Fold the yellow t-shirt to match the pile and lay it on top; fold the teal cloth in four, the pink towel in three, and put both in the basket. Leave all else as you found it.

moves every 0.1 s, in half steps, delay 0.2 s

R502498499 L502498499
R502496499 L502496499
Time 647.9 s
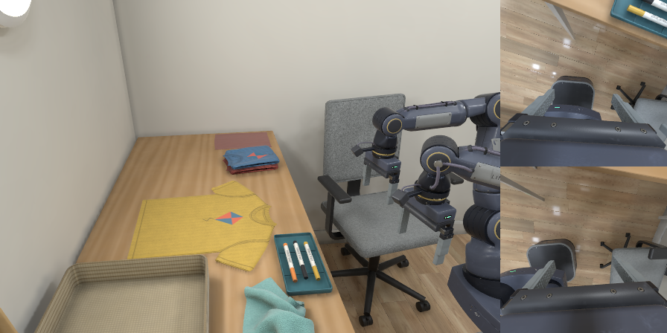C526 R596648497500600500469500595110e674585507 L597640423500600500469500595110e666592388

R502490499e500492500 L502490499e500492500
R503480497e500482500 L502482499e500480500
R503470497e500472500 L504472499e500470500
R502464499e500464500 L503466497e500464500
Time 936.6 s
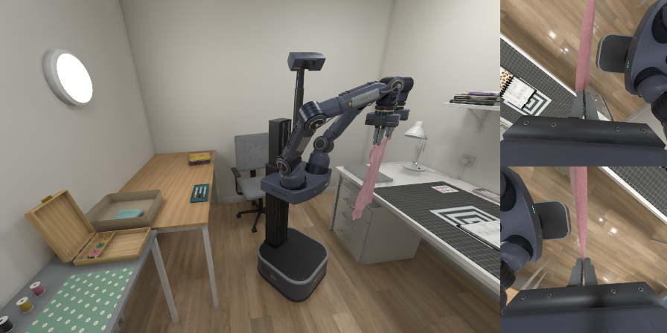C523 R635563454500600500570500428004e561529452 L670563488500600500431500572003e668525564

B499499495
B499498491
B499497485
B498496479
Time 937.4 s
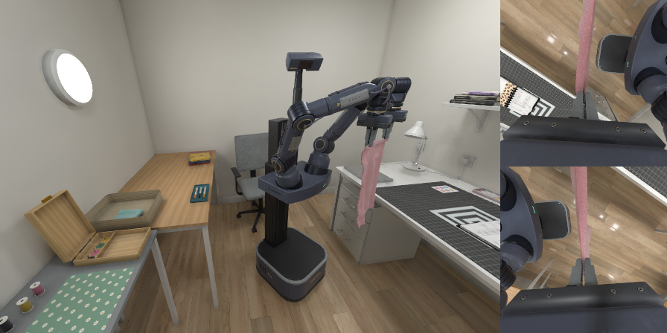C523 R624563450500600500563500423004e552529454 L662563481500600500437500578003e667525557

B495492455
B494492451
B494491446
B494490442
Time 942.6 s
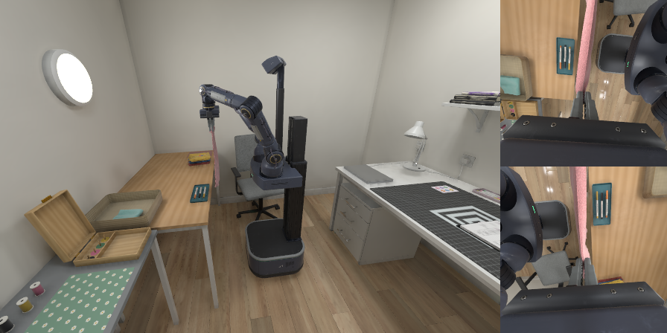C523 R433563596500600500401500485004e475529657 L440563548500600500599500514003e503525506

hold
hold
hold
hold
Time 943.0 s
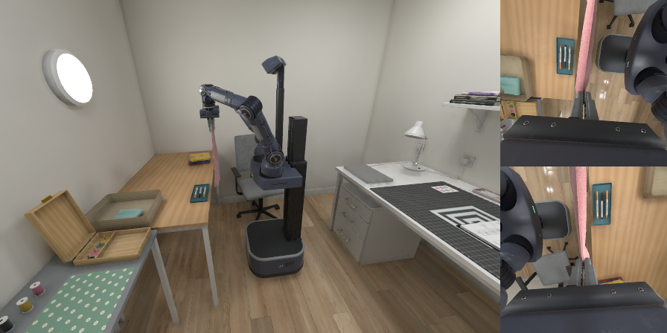C523 R433563596500600500401500485004e475529657 L440563548500600500599500514003e503525506

hold
hold
hold
hold
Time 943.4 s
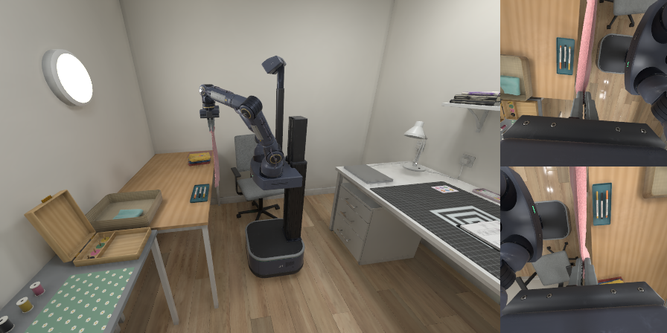C523 R433563596500600500401500485004e475529657 L440563548500600500599500514003e503525506

hold
hold
hold
hold
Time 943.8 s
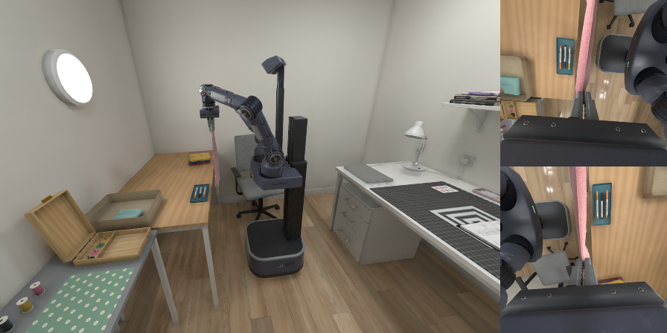C523 R433563596500600500401500485004e475529657 L440563548500600500599500514003e503525506

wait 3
R503500512 L501498512
R500500525 L500498525
R496498544 L497500542
R496498561 L495500559
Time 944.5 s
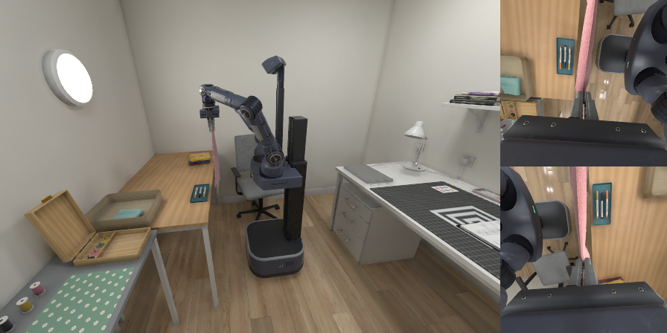C523 R433563598500600500401500485004e476529659 L440563550500600500599500514003e501525507

R494498573500502500500 L492498572
R492498582 L492498580
R491500586 L491500584
R493500586 L490500582500502502500
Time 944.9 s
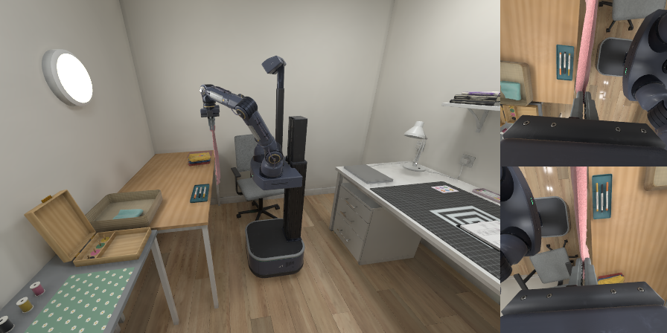C523 R432563609500600500401500486004e482528665 L439563561500600500599500514003e496526512

R495498577e531498528 L492500574
R494498565 L494498563
R495498548 L496498546
R499498531500502500500 L498500527
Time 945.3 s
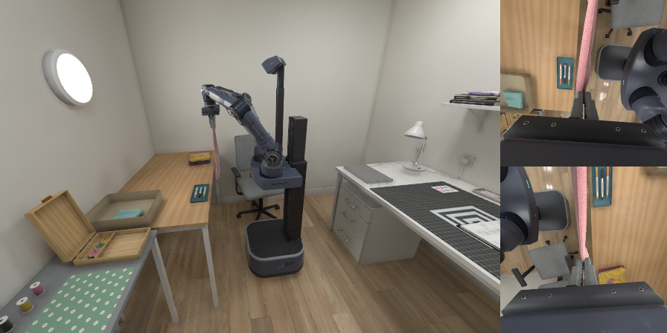C523 R430563627500600499401500486004e490527672 L436563578500600500599500513003e487528524

R501498514 L500500510
R502498501502502501500
hold
hold
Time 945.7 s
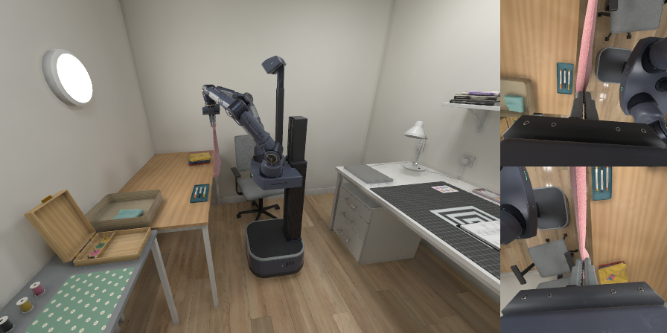C523 R429563635500600499401500487004e493526674 L435563586500600500599500513003e484530530

hold
B502500500
B509499500
B520497500
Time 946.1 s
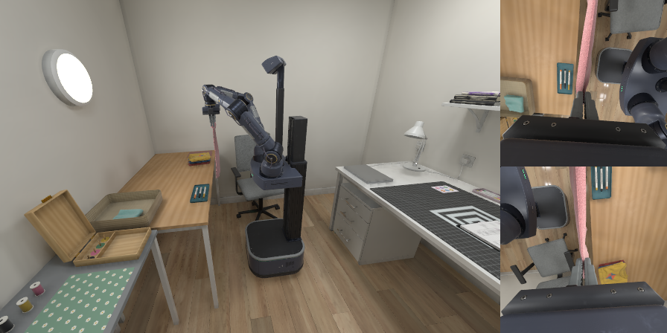C523 R429563635500600500401500487004e493526673 L435563586500600501599500513003e484530530

B532496499
B542495499
B550494500
B557492500
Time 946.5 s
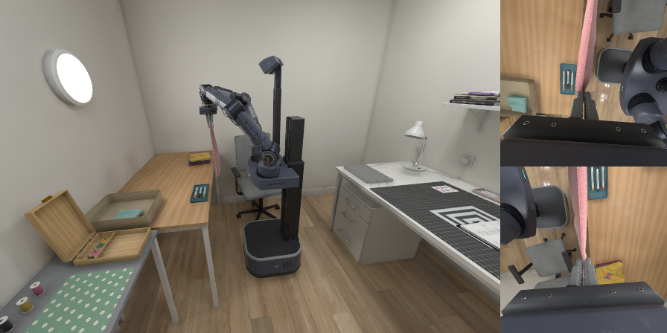C523 R422563635499600500401500487004e485526673 L428563586499600501599501513003e476530530

B562492499
B563492499
B565492500
R504498499500500500500 B564492500
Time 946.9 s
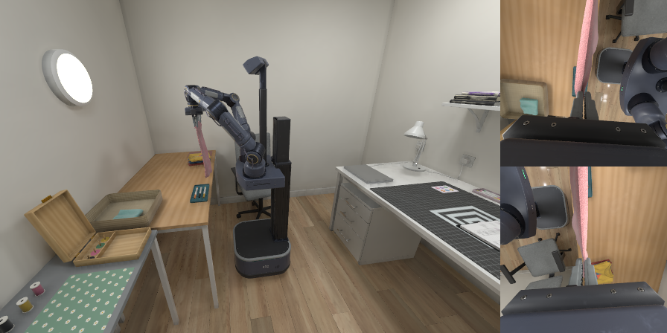C523 R397563635500600500401500487004e461526673 L403563586500600501599500513003e452530530

L508496498498502500500 B563492499
B557492499
R506496501 B551493500
L503500497500500500500 B540495500
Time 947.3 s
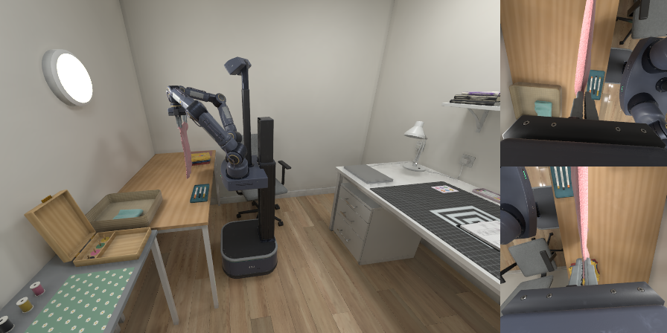C523 R366563635500600500401500487004e428526673 L372563586500600500599500512003e418530530

B532496499
B522497499
B510499500
hold
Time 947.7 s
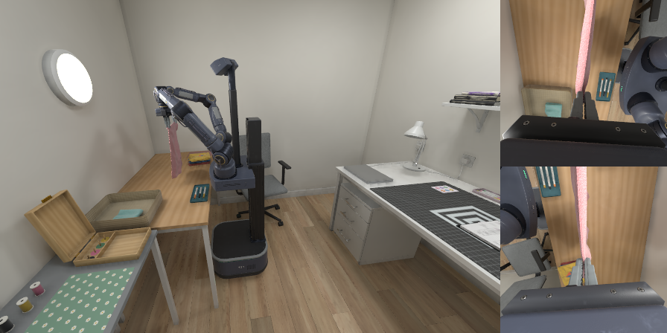C523 R350563635500600500401500487004e414526674 L356563586500600500599500512003e404530530

hold
hold
hold
hold
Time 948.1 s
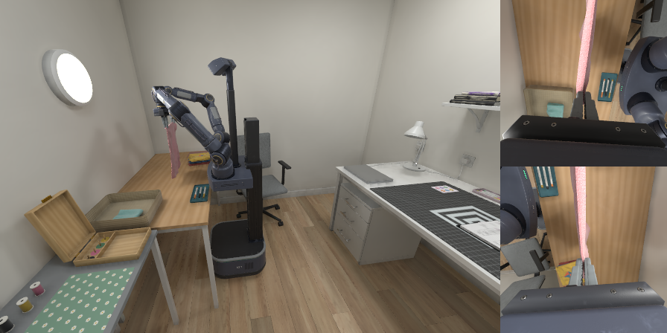C523 R349563635500600500401500487004e414526673 L355563586500600500599500512003e403529530

hold
hold
hold
R489500496500500508500 L489500496500500508500
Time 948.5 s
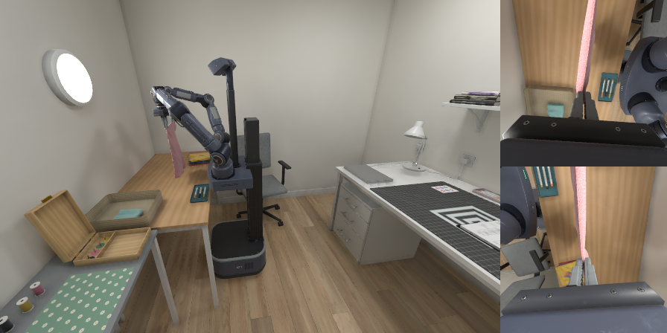C523 R348563635500600500401500487004e413526673 L354563586500600500599500512003e403530530

R472500494497500515500 L472502494498500517500
R453502492498500519500 L453502490496500519500
R434504491498500519500 L436502488496500519500
R417506488498500519500 L419506486498500519500
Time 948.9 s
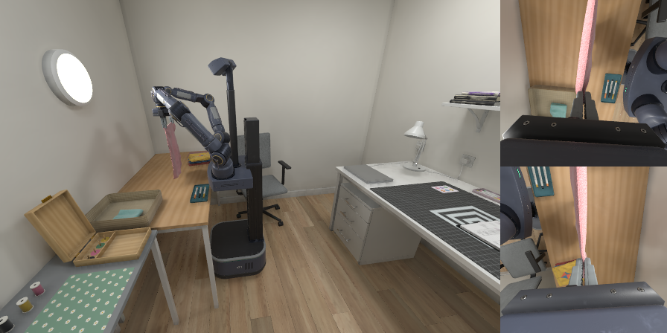C523 R345563635495600499401495487004e413526673 L351563586494600500599506513003e403529530

R407506487497500521500 L406508485499500521500
R400506486497500521500 L400508484497500521500
R398508487499500521500 L398508485497500521500
R398510485499500521500e435536478 L398510485497500521500
